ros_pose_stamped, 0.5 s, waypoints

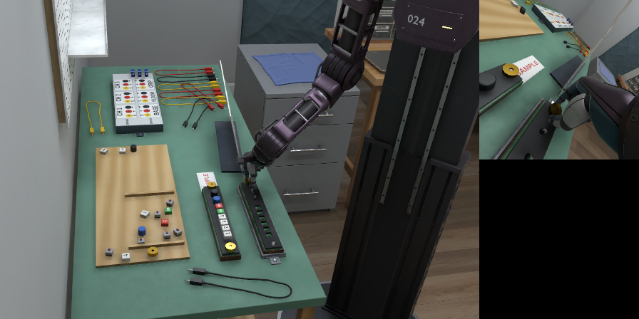R 149 -361 43, 0 0 -100, -65 -76 0, 12, tips 12 22 104, 13 56 106, 6 38 53, -8 35 48, -18 34 43. Base. Camera 1223 226 896, -73 -42 -54, -54 84 7
pose: {position: {x: 0.1492, y: -0.3608, z: 0.0427}, orientation: {x: 0.939, y: -0.344, z: -0.001, w: 0.001}}
gripper: {position: 0.0117}
thumb: {thumb_x: 0.0117, thumb_y: 0.0224, thumb_z: 0.1043}
index: {index_x: 0.0128, index_y: 0.0555, index_z: 0.1057}
middle: {middle_x: 0.0056, middle_y: 0.0380, middle_z: 0.0527}
ring: {ring_x: -0.0080, ring_y: 0.0347, ring_z: 0.0477}
little: {little_x: -0.0181, little_y: 0.0342, little_z: 0.0431}
base: {forward: 0.0000, left: 0.0000, turn_left: 0.000}

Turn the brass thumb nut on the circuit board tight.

pose: {position: {x: 0.1490, y: -0.3615, z: 0.0427}, orientation: {x: 1.000, y: -0.022, z: 0.000, w: 0.001}}
gripper: {position: 0.0209}
thumb: {thumb_x: 0.0126, thumb_y: 0.0170, thumb_z: 0.1043}
index: {index_x: 0.0130, index_y: 0.0626, index_z: 0.1057}
middle: {middle_x: 0.0056, middle_y: 0.0375, middle_z: 0.0588}
ring: {ring_x: -0.0086, ring_y: 0.0337, ring_z: 0.0530}
little: {little_x: -0.0181, little_y: 0.0337, little_z: 0.0461}
base: {forward: 0.0001, left: 0.0000, turn_left: 0.000}
